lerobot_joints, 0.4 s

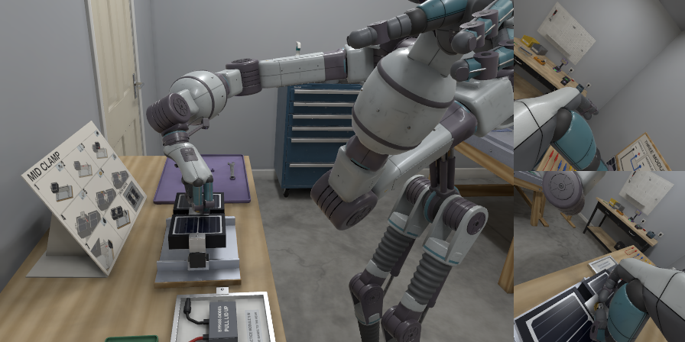R joints 95 30 -85 79 112 -65 -58, 738 5 133, 0 1 -100, -16 99 1, 5, tips 24 40 133, 27 76 136, 9 55 92. L joints 71 -4 30 130 -28 -89 57, 636 525 580, 97 7 -24, 7 -100 -1, 119, tips 21 14 152, 30 -130 154, 6 -130 154. Torso joints 529. Base. Camera 941 859 612, -36 -85 -39, -93 38 3
{"right_j1.pos": 94.6, "right_j2.pos": 29.5, "right_j3.pos": -85.4, "right_j4.pos": 78.9, "right_j5.pos": 111.7, "right_j6.pos": -64.7, "right_j7.pos": -57.6, "right_grip.pos": 4, "right_thumb_x.pos": 24.0, "right_thumb_y.pos": 39.9, "right_thumb_z.pos": 133.0, "right_index_x.pos": 26.8, "right_index_y.pos": 76.0, "right_index_z.pos": 136.0, "right_middle_x.pos": 8.6, "right_middle_y.pos": 54.7, "right_middle_z.pos": 92.3, "left_j1.pos": 70.8, "left_j2.pos": -3.7, "left_j3.pos": 29.9, "left_j4.pos": 130.0, "left_j5.pos": -28.3, "left_j6.pos": -88.9, "left_j7.pos": 57.5, "left_grip.pos": 100, "left_thumb_x.pos": 21.5, "left_thumb_y.pos": 13.6, "left_thumb_z.pos": 151.9, "left_index_x.pos": 29.9, "left_index_y.pos": -129.6, "left_index_z.pos": 153.6, "left_middle_x.pos": 5.8, "left_middle_y.pos": -130.1, "left_middle_z.pos": 154.5, "t1.pos": 528.7, "forward.pos": 0.0, "left.pos": 0.0, "turn_left.pos": 0.0}

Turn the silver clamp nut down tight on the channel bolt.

{"right_j1.pos": 95.2, "right_j2.pos": 18.3, "right_j3.pos": -84.1, "right_j4.pos": 62.1, "right_j5.pos": 117.1, "right_j6.pos": -92.2, "right_j7.pos": -96.9, "right_grip.pos": 4, "right_thumb_x.pos": 24.0, "right_thumb_y.pos": 40.7, "right_thumb_z.pos": 133.0, "right_index_x.pos": 26.8, "right_index_y.pos": 76.0, "right_index_z.pos": 135.9, "right_middle_x.pos": 8.7, "right_middle_y.pos": 54.8, "right_middle_z.pos": 92.5, "left_j1.pos": 71.0, "left_j2.pos": -3.6, "left_j3.pos": 29.8, "left_j4.pos": 130.1, "left_j5.pos": -28.3, "left_j6.pos": -89.0, "left_j7.pos": 57.4, "left_grip.pos": 100, "left_thumb_x.pos": 21.3, "left_thumb_y.pos": 13.5, "left_thumb_z.pos": 151.9, "left_index_x.pos": 29.9, "left_index_y.pos": -129.5, "left_index_z.pos": 153.6, "left_middle_x.pos": 5.8, "left_middle_y.pos": -130.0, "left_middle_z.pos": 154.5, "t1.pos": 528.0, "forward.pos": 0.0, "left.pos": -0.1, "turn_left.pos": 0.0}
